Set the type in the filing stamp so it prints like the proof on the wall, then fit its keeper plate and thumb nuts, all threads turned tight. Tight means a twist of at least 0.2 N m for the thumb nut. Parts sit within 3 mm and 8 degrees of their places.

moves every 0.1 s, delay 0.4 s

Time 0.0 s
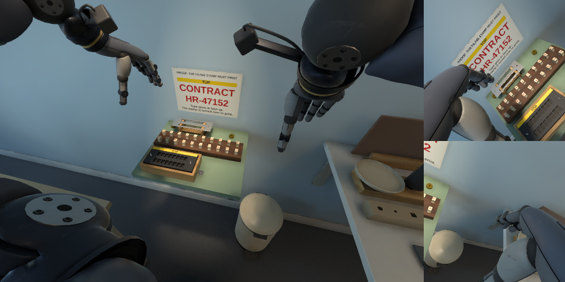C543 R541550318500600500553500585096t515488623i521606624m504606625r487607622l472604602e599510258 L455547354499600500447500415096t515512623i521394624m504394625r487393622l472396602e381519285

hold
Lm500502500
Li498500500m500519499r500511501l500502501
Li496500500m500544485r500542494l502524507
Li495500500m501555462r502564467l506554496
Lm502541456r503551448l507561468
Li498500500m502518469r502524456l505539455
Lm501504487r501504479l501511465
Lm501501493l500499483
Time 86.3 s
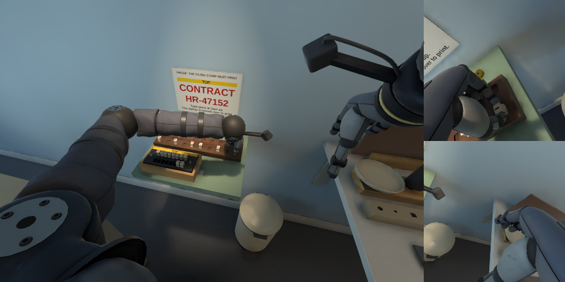C543 R557550303500600500553500585096t515488623i521606624m504606625r487607622l472604602e614513242 L526621370500600500476500403004t515468624i516441626m506457574r490460566l479461559e439565342

L499481499500505500500m500500497r500500497l501499498
L494476498500515500500m500500497l500499498
L487475496500527500500m500500497r500499498
L478481493500535500500e457482488
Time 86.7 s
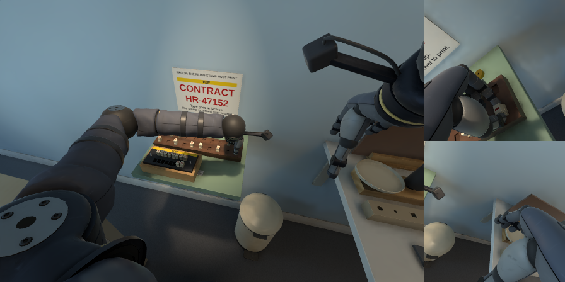C543 R557551303500600500553500585096t515488623i521606624m504606625r487607622l472604602e614513242 L526620370500600500476500403004t515468624i516442625m506457572r490460563l478461558e439565342

L472489491500540500500
L471495491499540499500
L474498492499538499500
L476500493499537500500
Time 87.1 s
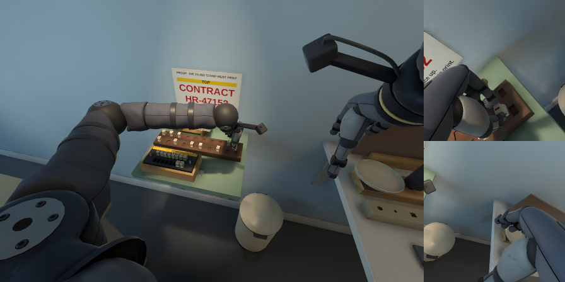C543 R557551303500600500553500585096t515488623i521606624m504606625r487607622l472604602e614513242 L523611369500600500454500411003t515467624i516442625m506456568r490459561l479460555e430560341

L477501493499537500500
L476500493499538499500
L475500492499540499500
L474501492500542500500
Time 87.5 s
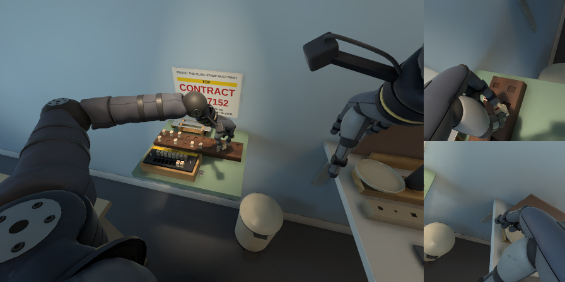C543 R557550303500600500553500585096t515488623i521606624m504606625r487607622l472604602e614513242 L511607365499600500412500453003t515467624i516442625m506456568r490459560l479460555e413555333

L474501492500543500500
L475501491499543500500e509501506
L474500491499543501500e512499508
L473500491499543501500e512499508
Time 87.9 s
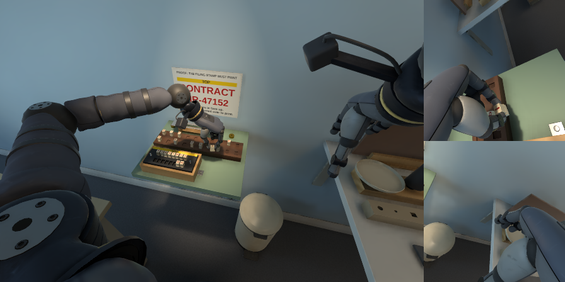C543 R557550303500600500553500585096t515488623i521606624m504606625r487607622l472604602e614513242 L500607362500600500400500509003t515467624i516442625m506456568r490459560l479460555e407556330

L472500490499543501500
L470500490499543501500
L469500490499543501500
L468502489500540502500
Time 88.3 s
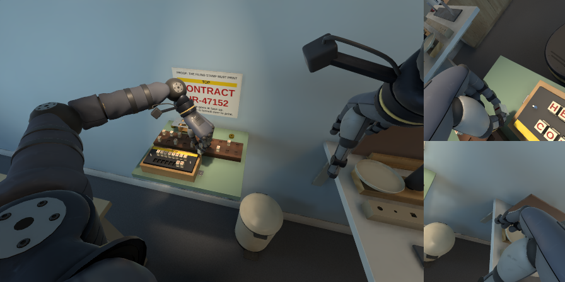C543 R557551303500600500553500585096t515488623i521606624m504606625r487607622l472604602e614513242 L489608358500600501427500568003t515467624i516442625m506456568r490459560l479460555e410557332

L470503490500535502500
L477507493499526502500
L488513496499514501500
L496514498500505501500
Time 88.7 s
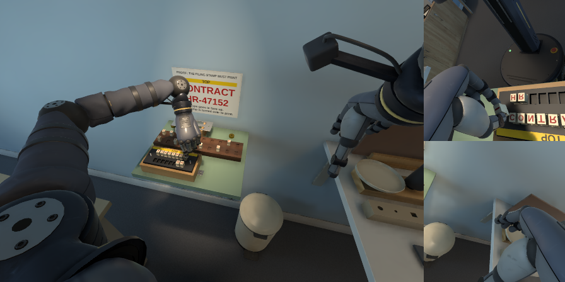C543 R557550303500600500553500585096t515488623i521606624m504606625r487607622l472604602e614513242 L478607355501600501475500597003t515467624i516442625m506456568r490459560l479460555e413556333

L499508500
L500502500500501501500
hold
hold
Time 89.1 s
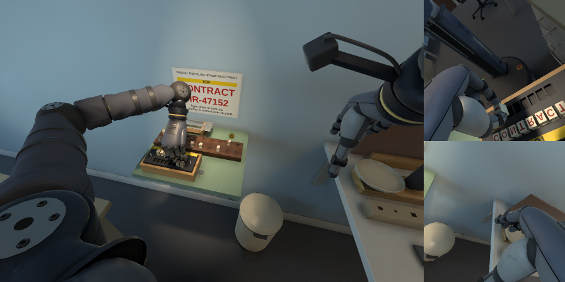C543 R557550303500600500553500585096t515488623i521606624m504606625r487607622l472604602e614513242 L466610351501600500522500598003t515467624i516442625m506456568r490459560l479460555e411557333

L500500499
L499501499500499500500
L499502499
L500503499
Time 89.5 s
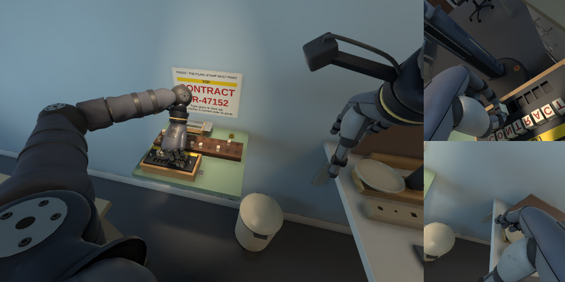C543 R557550303500600500553500585096t515488623i521606624m504606625r487607622l472604602e614513242 L466612351500600500523500597003t515467624i516442625m506456568r490459560l479460555e412558333

L500504499
L500505499
L500506500
L500504500
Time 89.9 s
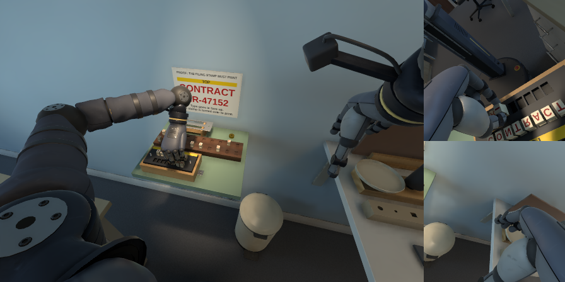C543 R557550303500600500553500585096t515488623i521606624m504606625r487607622l472604602e614513242 L466613351500600500522500597003t515467624i516442625m506456568r490459560l479460555e411558332

hold
L500500500
hold
Li501505499m500500499r500499499l500500499
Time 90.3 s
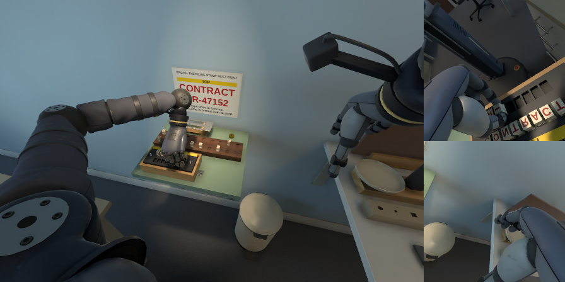C543 R557550303500600500553500585096t515488623i521606624m504606625r487607622l472604602e614513242 L466615351500600500522500597003t515467624i516442625m506456568r490459560l479460555e411559332

Lt500497499i500502499r500500499
L500501500t500501500i500500499m500500501r500501500l500500501
Lt500502500i500499500m500500501r500500501l500500501
L500499500t500503500i500497500
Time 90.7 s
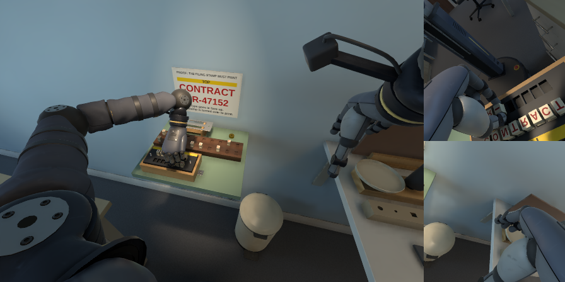C543 R557550303500600500553500585096t515488623i521606624m504606625r487607622l472604602e614513242 L466616351500600500522500597003t515467624i516442625m506456568r490459560l479460555e411559332

L500497499t500504500i499496500
L500496499i499495500
L500492501500496500500t500501500m500500502r500500502l500500502e499494500
L500485502500490500500m500501503r500502503l501501503
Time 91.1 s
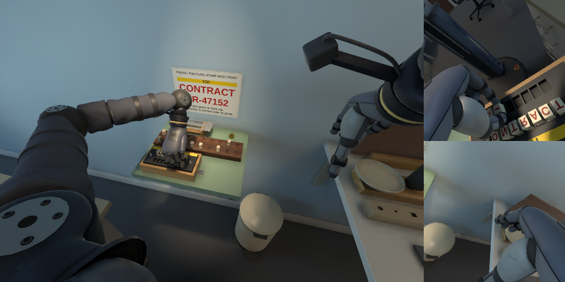C543 R557550303500600500553500585096t515488623i521606624m504606625r487607622l472604602e614513242 L466616351500600500522500597006t515469624i516440625m507456568r490459560l478460555e411559332

L499485508500479500500m500500505r500502503
L498491516500467500500m500501503r500501503l501501502
L497496520500458500500m500500502
L497499521500455500500m500500502l500500501
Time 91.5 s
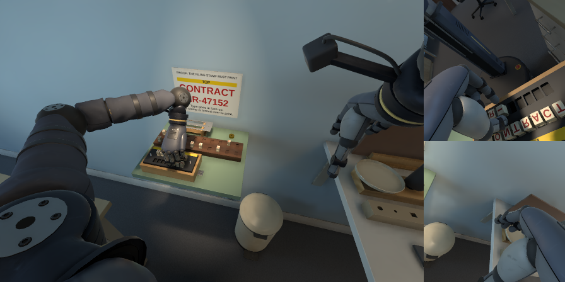C543 R557551303500600500553500585096t515488623i521606624m504606625r487607622l472604602e614513242 L466613351500600500518500598011t515472624i515436626m507456569r490459562l478460556e411558332

L497500520500454499500r500499501l500500501
L497500518501454500500
L497499517501454500500
L497499517501455499500
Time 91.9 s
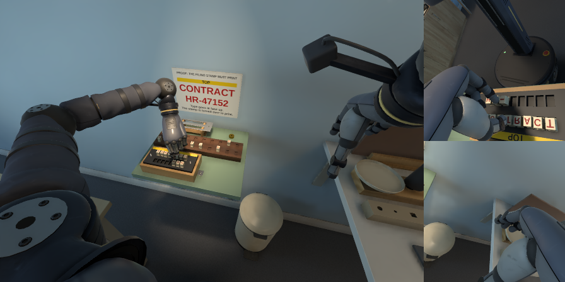C543 R557551303500600500553500585096t515488623i521606624m504606625r487607622l472604602e614513242 L465610358499600500465500594011t515472624i515435626m507457573r490460565l479461559e406556329

L497500517501455500500
L498500517500454500500
L498500517500454500500
L498500517501454500500
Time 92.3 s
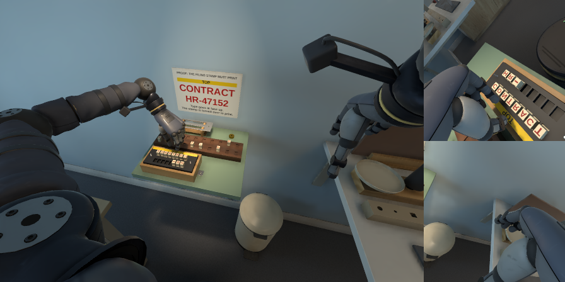C543 R557551303500600500553500585096t515488623i521606624m504606625r487607622l472604602e614513242 L464610366499600500413500549011t515472624i515435626m507457574r490460566l479461560e398555322

L498500516501456500500
L498501515501460500500
L499502515501462500500
L499506515501462500500
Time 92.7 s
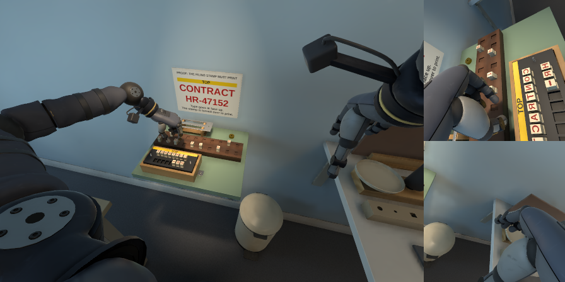C543 R557551303500600500553500585096t515488623i521606624m504606625r487607622l472604602e614513242 L463610374499600499402499480011t515472624i515435626m507457574r490460566l479461560e390551314

L499510514501462501500
L500514510501466501500
L500517506501471501500
L500513503501482501500
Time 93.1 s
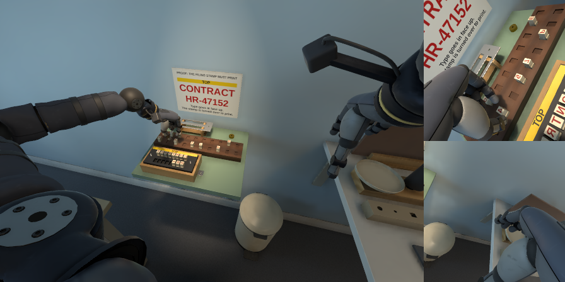C543 R557551303500600500553500585096t515488623i521606624m504606625r487607622l472604602e614513242 L462610381500600499432499427011t515472624i515435626m507457574r490460566l479461560e387550310

L501505501501493500500
hold
hold
hold
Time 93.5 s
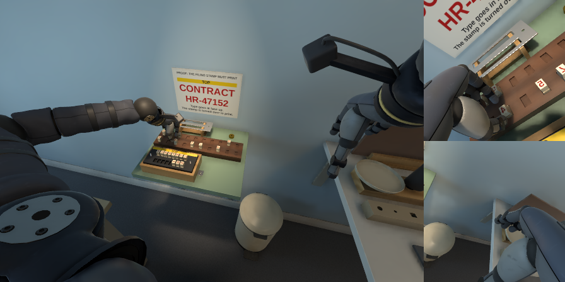C543 R557551303500600500553500585096t515488623i521606624m504606625r487607622l472604602e614513242 L461617385500600500473500404011t515472624i515435626m507457574r490460566l479461560e390552314

hold
L500507499t500495500i500506500
L500513499500501500500
L500510499t500495500i501506500
L500503500t500496500i501506500
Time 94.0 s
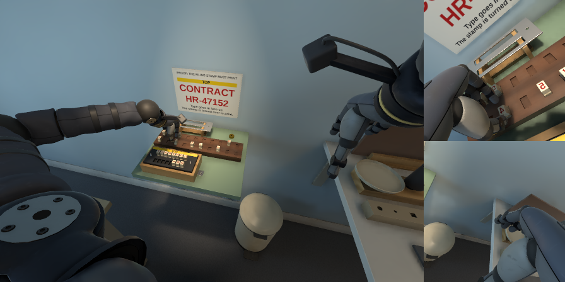C543 R557551303500600500553500585096t515488623i521606624m504606625r487607622l472604602e614513242 L462617386500600500476500403011t515472624i515435626m507457574r490460566l479461560e391553315

Lt500499499i500503499
Lt501495498i501506497m500500498r500500498l500500498
Lm500500497r500500497
Lt501493498i501506498m500500497l501500497
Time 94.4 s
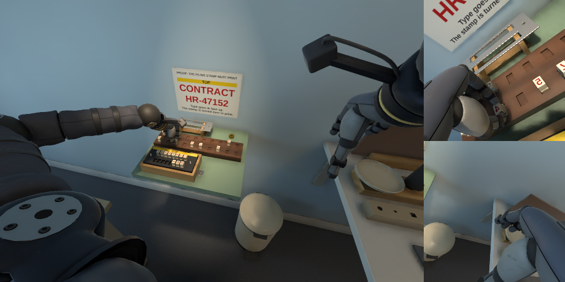C543 R557551303500600500553500585096t515488623i521606624m504606625r487607622l472604602e614513242 L462621385500600500476500403004t515468624i515440626m507457574r490460566l479461560e391554315

L500497500t500493499i501506499m500500497r500500497
L500486499m500500497r500500497l501499498
L500476497t500494499m500500497l500499498
L500472489
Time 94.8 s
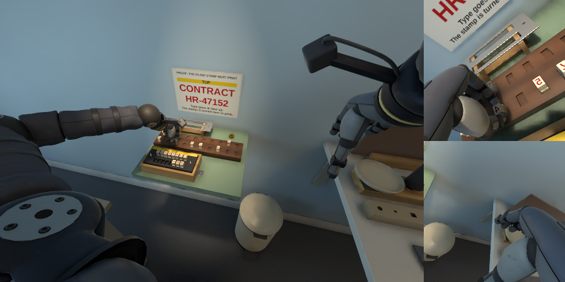C543 R557551303500600500553500585096t515488623i521606624m504606625r487607622l472604602e614513242 L462621385500600500476500403003t515467624i516442625m507457573r490460564l478461558e391554315

L501475478499500501500m500499498r500499498l500499498
L501484466
L500493456500499500500
L500498452
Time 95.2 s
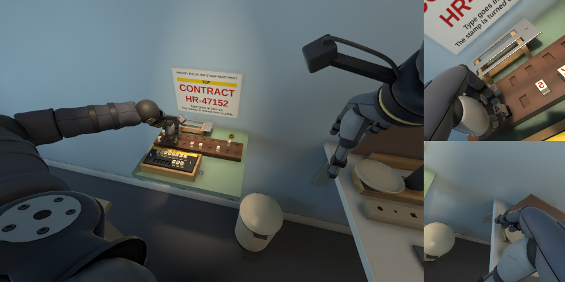C543 R557551303500600500553500585096t515488623i521606624m504606625r487607622l472604602e614513242 L462615385500600500476500403003t515467624i516441626m507457569r490460561l479460555e390552314

L501500453
L501502461
L501505471
L500511484499500500500
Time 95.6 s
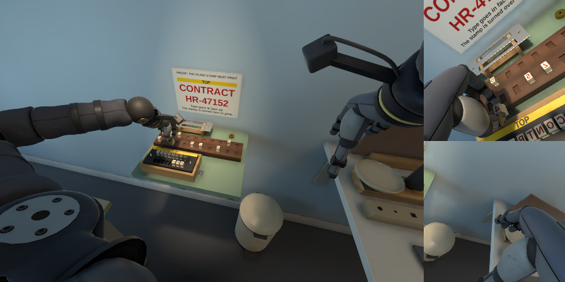C543 R557551303500600500553500585096t515488623i521606624m504606625r487607622l472604602e614513242 L462608371500600500476500403003t515467624i516441626m507456567r490459559l479459554e385548307

L500515495
L500511499499500500500
hold
hold
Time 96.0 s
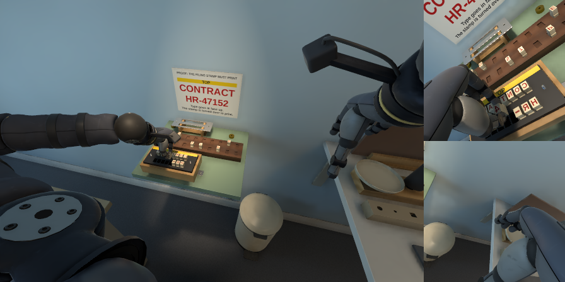C543 R557551303500600500553500585096t515488623i521606624m504606625r487607622l472604602e614513242 L462609353500600501477501403003t515467624i516441626m507456567r490459559l479459553e382544301

hold
hold
L501500502500499500500
L502501502
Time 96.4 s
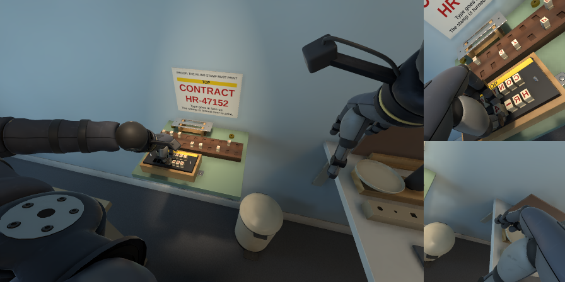C543 R557551303500600500553500585096t515488623i521606624m504606625r487607622l472604602e614513242 L462613352500600500477500403003t515467624i516441626m507456567r490459559l479459553e382544301

L501503501t502494498
L500504500
L500505499
L500506499
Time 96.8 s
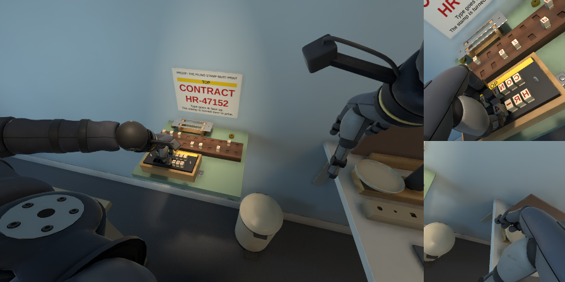C543 R557551303500600500553500585096t515488623i521606624m504606625r487607622l472604602e614513242 L462613352500600500477500403003t515467624i516441626m507456567r490459559l479459553e382544302

hold
L501501500
hold
hold
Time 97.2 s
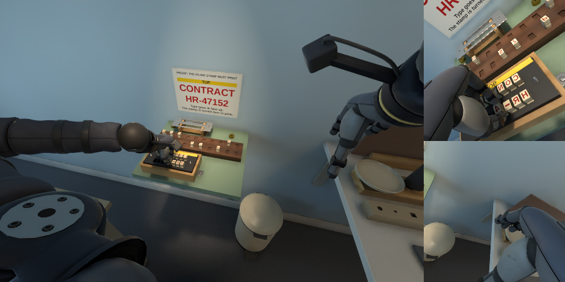C543 R557551303500600500553500585096t515488623i521606624m504606625r487607622l472604602e614513242 L462615352500600500478500403003t516467624i516441626m507456567r490459559l479459553e382545302

L500500500t500495499i500505499
L500501500t500498499i500502499
L500500500t500501500i501500500
Lt500502500i500498500
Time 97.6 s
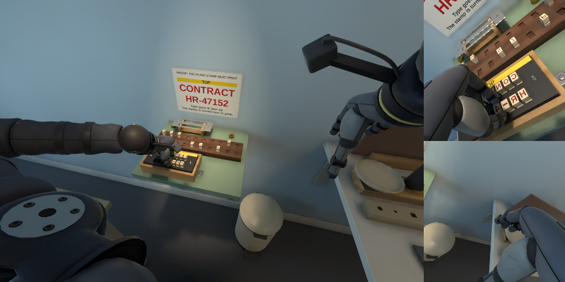C543 R557551303500600500553500585096t515488623i521606624m504606625r487607622l472604602e614513242 L462616352500600500478500403003t516467624i516441626m507456567r490459559l479459553e383545303

L500497500t501503500i500497500
L500494500t500504500i499496500
L502488501t500503500i499495500m500500501r500500501l500500501
L505484504t499501500m500501503r500500502
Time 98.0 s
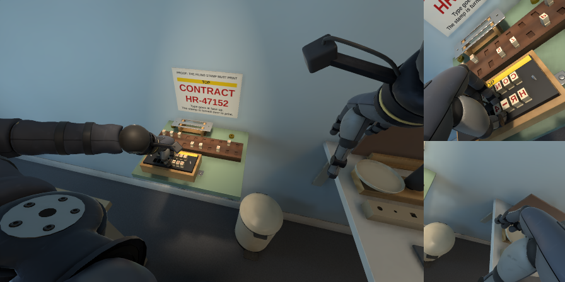C543 R557551303500600500553500585096t515488623i521606624m504606625r487607622l472604602e614513242 L462616352500600500478499403005t516468624i516441626m507456567r490459559l479459553e383545303

L512488511m500502504l500500503
L519495519m499501504r500500502l500500503
L527499527r499500502l500500502
L532500531500501500500m500500502l500500502
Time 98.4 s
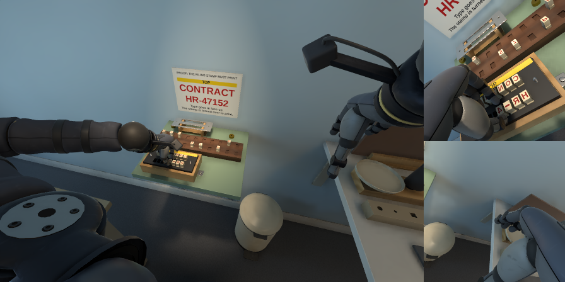C543 R557551303500600500553500585096t515488623i521606624m504606625r487607622l472604602e614513242 L462613353500600500478500403011t516472624i515437626m507456567r490459559l479459554e383545302

L533500532m500499502r500500502
L532500531501501500500r500500502e531514531
L529504528r500500502l500501501e529511526
L524508524m500500501r500500502
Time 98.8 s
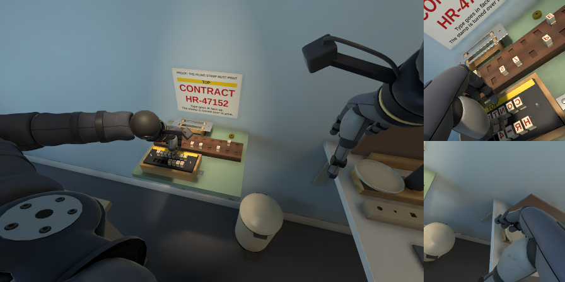C543 R557551303500600500553500585096t515488623i521606624m504606625r487607622l472604602e614513242 L471610361500600499478499403011t515472624i515434626m506457572r490459562l478459557e388551312

L515516514
L507519507r500501501l501501501
L502513502r500501501
hold
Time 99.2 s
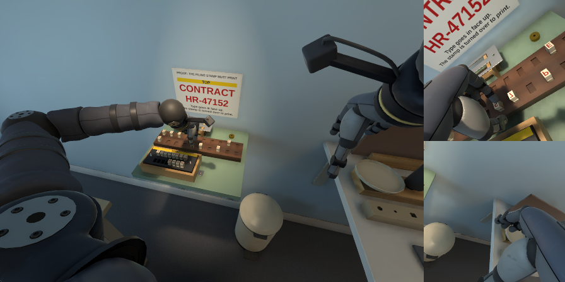C543 R557551303500600500553500585096t515488623i521606624m504606625r487607622l472604602e614513242 L485610374500600500476499403011t515471624i515434626m506456574r490459564l478460558e401558325

hold
L500500500
L500501500t500496500i501506499
L500507500i501507499
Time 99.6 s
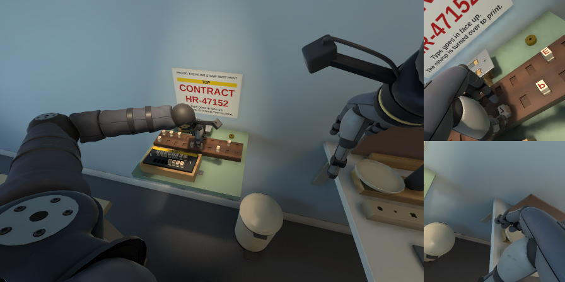C543 R557551303500600500553500585096t515488623i521606624m504606625r487607622l472604602e614513242 L489617378500600500476500403011t515471624i515434626m506457574r490460566l479461559e407562328

L500513501t500496500
L500509501t500496500i500504500
L500503500t500499500i499500500
Lt500496499i500504499m500500498r500500498l500500499
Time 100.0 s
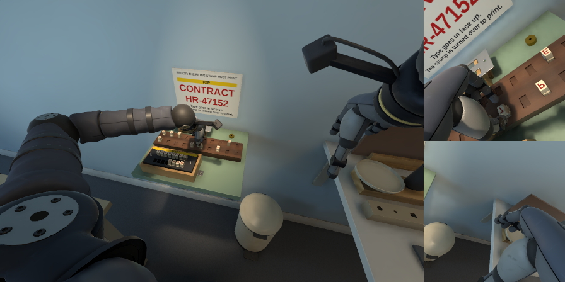C543 R557551303500600500553500585096t515488623i521606624m504606625r487607622l472604602e614513242 L489617378500600500476500403010t515471624i515435626m506457574r490460566l479461560e406562328

Lm500500497r500500497l500500497
Lt500494498i501506498m500500497
L500499500m500500497r500500497l501500497
L500497500500501500500t500495499m500500497r500500497l501499498
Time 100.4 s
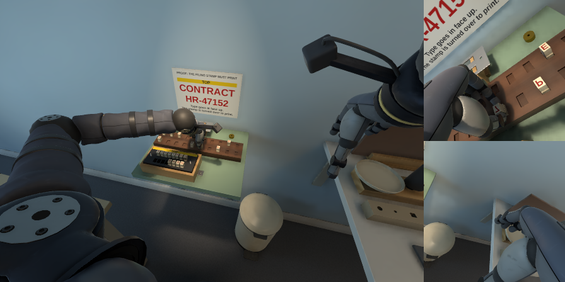C543 R557551303500600500553500585096t515488623i521606624m504606625r487607622l472604602e614513242 L489621379500600500476500403004t515468625i516440626m506457574r490460566l479461560e407563328

L500489500500502500500m500500497l501499498
L500482499500506500500m500500497r500499498l500499498
L497479497500518500500
L494479495500529500500
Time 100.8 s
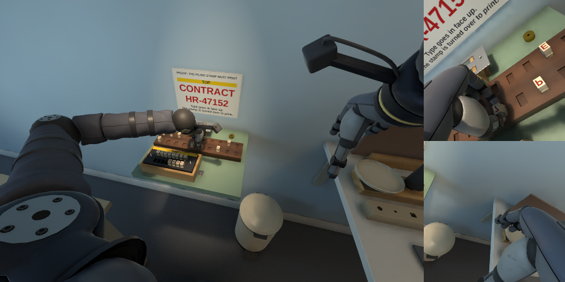C543 R557551303500600500553500585096t515488623i521606624m504606625r487607622l472604602e614513242 L489621379500600500476500403003t515467624i516441625m506456571r490460563l479461557e407563328

L491482493500535499500
L488487490500538499500
L486491490500539499500
L487495490500538499500
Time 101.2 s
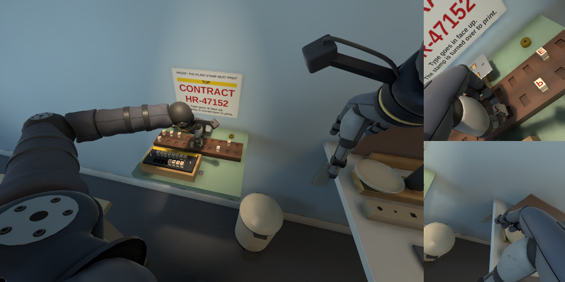C543 R557551303500600500553500585096t515488623i521606624m504606625r487607622l472604602e614513242 L489614378499600500463500407003t515467624i516442625m507456568r490459560l479460554e404560327

L487498489500538500500
L487500489499539500500
L487500489499540499500
L487501489499541499500
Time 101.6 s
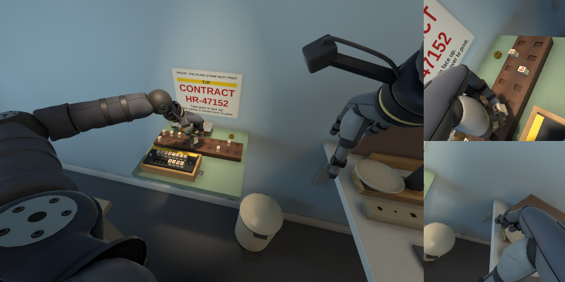C543 R557551303500600500553500585096t515488623i521606624m504606625r487607622l472604602e614513242 L484608374499600500419500442003t515467624i516442625m507456567r490459560l479460554e396555320

L487501488500541500500e511504511
L487500488500541501500e514504513
L487500488499541501500e516506514
L486501488499541501500e516505514
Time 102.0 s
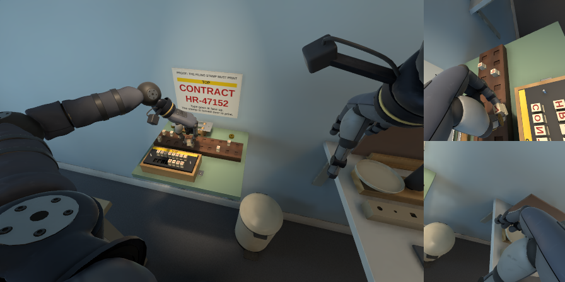C543 R557551303500600500553500585096t515488623i521606624m504606625r487607622l472604602e614513242 L478608369500600500400500497003t515466624i516442625m507456567r490459560l479460554e395555319

L486500488499542500500
L485500488499542501500
L484501487500541501500
L484500486500541501500
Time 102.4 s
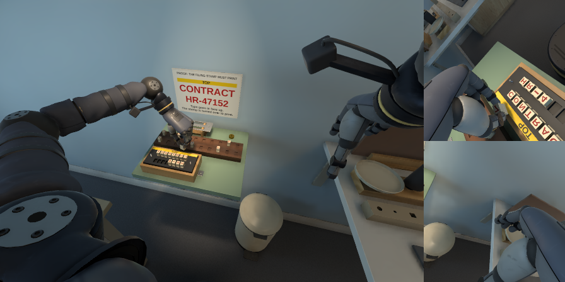C543 R557551303500600500553500585096t515488623i521606624m504606625r487607622l472604602e614513242 L472608364500600501417500556002t515466624i516442625m507456567r490459560l479460554e400557324

L483501485500539502500
L483504486500536502500
L487509489500527501500e500498500
L494514495500515501500
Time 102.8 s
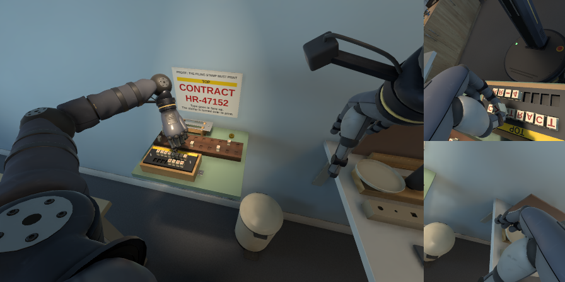C543 R557550303500600500553500585096t515488623i521606624m504606625r487607622l472604602e614513242 L465607359501600500467500594002t515466624i516442625m507456567r490459560l479460554e406558329

L498513499t501495499i500503500m500500499r500499499
hold
hold
L500500499500500500500i501506498
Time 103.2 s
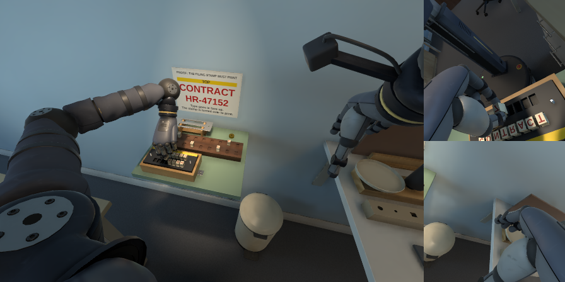C543 R557550303500600500553500585096t515488623i521606624m504606625r487607622l472604602e614513242 L459609353501600500518500598002t515466624i516442625m507456567r490459560l479460554e407559329

hold
L500501500
L501502501500499500500
L501503501t501495499
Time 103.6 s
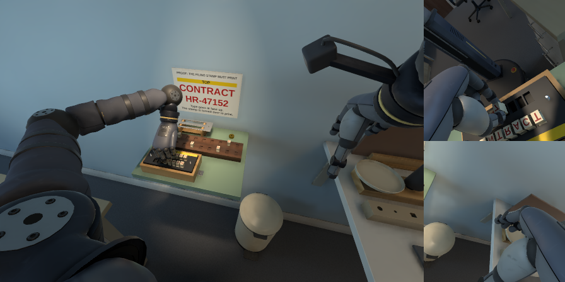C543 R557551303500600500553500585096t515488623i521606624m504606625r487607622l472604602e614513242 L458613353500600500523500597001t515465624i516441626m507456566r490458559l479460554e407559329

L500504500500499500500
L500504500
L500505500
L500505499
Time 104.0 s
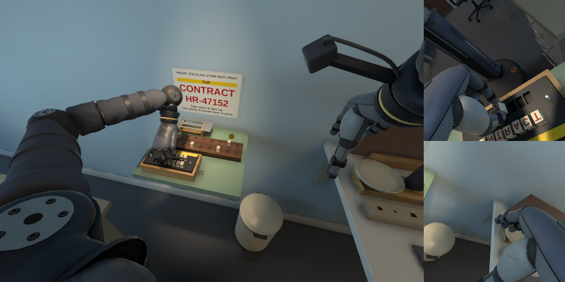C543 R557551303500600500553500585096t515488623i521606624m504606625r487607622l472604602e614513242 L458614353500600500522500597001t515465624i516443625m507456566r490458559l479460554e407560329

hold
L500500500
hold
hold
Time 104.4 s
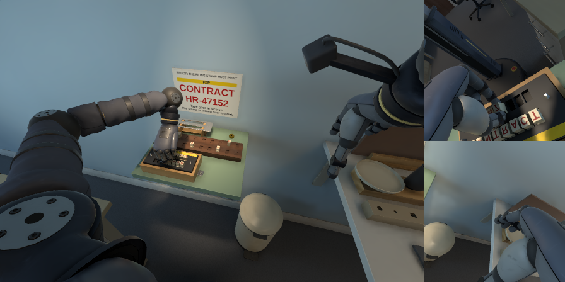C543 R557551303500600500553500585096t515488623i521606624m504606625r487607622l472604602e614513242 L458616353500600500521500598001t516465625i516443625m507456566r490458559l479460554e407560329

L500501500t500496499i500503499
Lt500499500i500501500
Lt500501500i500499500
L500499500t500503500i500498500
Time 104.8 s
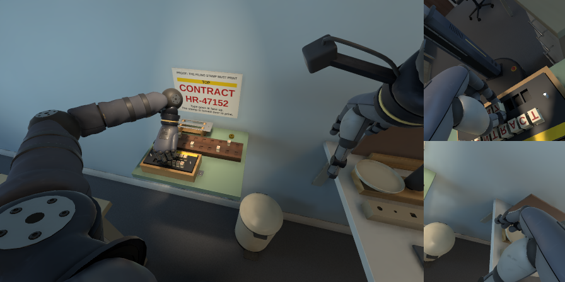C543 R557551303500600500553500585096t515488623i521606624m504606625r487607622l472604602e614513242 L458616353500600500521500598001t516465625i516443625m507456566r490458559l479460554e407560329

L500498500t500504500i500496500
L500495500500499500500t500506500i499495500m500500501r500500501l500500501
L500488501500495500500t500504500i499495500m500500502r500500502l500501502
L500483504500489500500m500499504r499500503l501502503
